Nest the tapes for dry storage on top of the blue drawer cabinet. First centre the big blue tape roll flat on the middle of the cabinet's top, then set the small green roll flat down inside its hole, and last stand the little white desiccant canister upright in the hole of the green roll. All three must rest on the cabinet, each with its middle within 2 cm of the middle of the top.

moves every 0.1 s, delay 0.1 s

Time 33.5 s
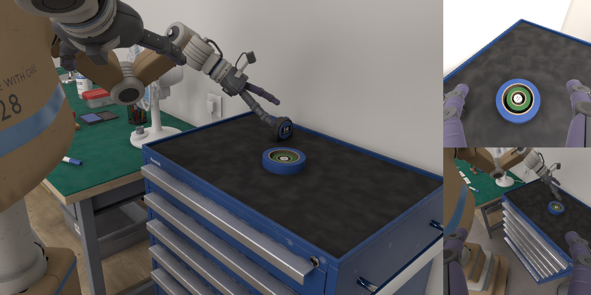C525 R467535392502553585600496500126t500426646i500574647e432507286 L532593504580558483479500402126t500575646i500426647e434582531

done
